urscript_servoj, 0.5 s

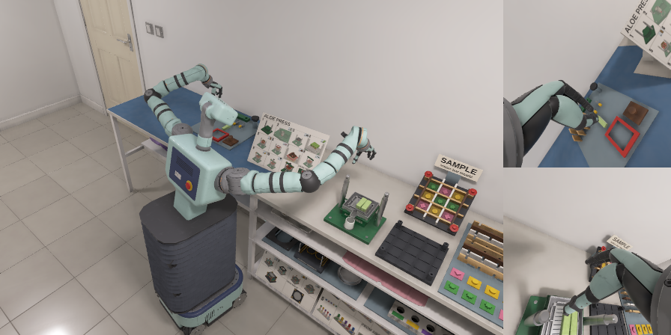R joints 102 87 -62 64 116 -90 48, 625 -490 304, 5 12 -99, 96 -27 1, 80, tips 13 -7 104, 20 85 106, 6 86 105. L joints 103 115 -60 112 132 -91 48, 454 398 314, 0 0 -100, -100 9 0, 1, tips 13 -29 104, 13 -49 105, 6 -37 62. Torso joints 155. Base. Camera -630 -1130 1240, 53 59 -61, 76 -65 3
servoj([1.7732, 1.5151, -1.0763, 1.1225, 2.0239, -1.5735, 0.8302]) # right
rq_move(3) # right
set_thumb([0.013, -0.007, 0.104]) # right
set_index([0.020, 0.085, 0.106]) # right
set_middle([0.006, 0.086, 0.105]) # right
servoj([1.7933, 2.0134, -1.0389, 1.9486, 2.3018, -1.5828, 0.8428]) # left
rq_move(252) # left
set_thumb([0.013, -0.029, 0.104]) # left
set_index([0.013, -0.049, 0.105]) # left
set_middle([0.006, -0.037, 0.062]) # left
set_torso([0.155])
set_base([0.000, 0.000, 0.0000])

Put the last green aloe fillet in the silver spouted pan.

servoj([1.7757, 1.5180, -1.0767, 1.1317, 2.0230, -1.5759, 0.8376]) # right
rq_move(5) # right
set_thumb([0.013, -0.007, 0.105]) # right
servoj([1.7925, 2.0199, -1.0414, 1.9483, 2.3041, -1.5775, 0.8345]) # left
set_base([-0.006, 0.045, 0.1289])
